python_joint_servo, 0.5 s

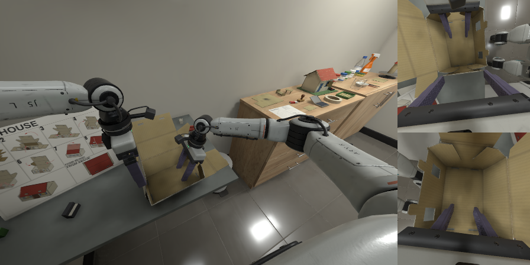R joints 72 35 -87 84 -86 65 -49, 500 -84 19, -2 41 -91, 100 6 0, 60. L joints 111 18 -112 88 -69 77 -17, 476 66 161, -1 1 -100, -99 -15 0, 121. Torso joints 361. Base. Camera 148 -31 540, 72 -28 -64, -36 -93 0
right.servo_j([1.253, 0.611, -1.513, 1.472, -1.504, 1.130, -0.856])
right.gripper.move(0.060)
left.servo_j([1.932, 0.313, -1.956, 1.544, -1.208, 1.339, -0.301])
left.gripper.move(0.121)
torso.move(0.361)
base.move(0.000, 0.000, 0.000)

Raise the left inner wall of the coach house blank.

right.servo_j([1.245, 0.609, -1.518, 1.467, -1.510, 1.123, -0.857])
left.servo_j([1.891, 0.197, -1.940, 1.438, -1.208, 1.337, -0.291])
left.gripper.move(0.128)
